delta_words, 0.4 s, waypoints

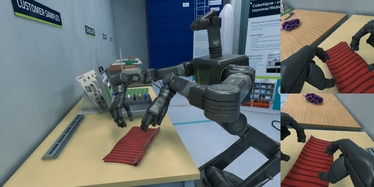R -87 342 769, 33 93 -17, -44 -1 -90, 55, tips 15 12 124, 24 81 125, 7 82 125, -10 41 66, -21 39 60. L 9 343 717, -34 93 14, 43 2 90, 56, tips 15 -12 124, 24 -82 125, 6 -82 125, -10 -41 66, -21 -39 60. Base. Camera 1245, -2 26 96, 100 7 0

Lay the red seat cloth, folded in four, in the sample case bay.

R left 3 near 7 ccw 6 open 1t500499500i500500500m500500500r500500500l500500500 L left 2 up 1 away 10 ccw 6 open 1t500500500i500500500m500500500r500500500l501500500 B500500500
